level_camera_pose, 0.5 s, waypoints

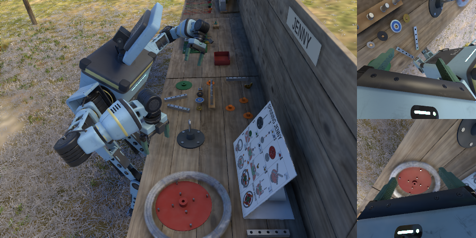R -149 736 782, 0 100 0, 64 0 77, 110. L 28 714 1446, -31 79 -53, -63 -59 -51, 110. Base. Camera 1811, -5 62 78, 100 8 0
R463684445500600500564500577110 L507679612469579447437441449110 B500500500

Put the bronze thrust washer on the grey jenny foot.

L509692580474593473406469485110
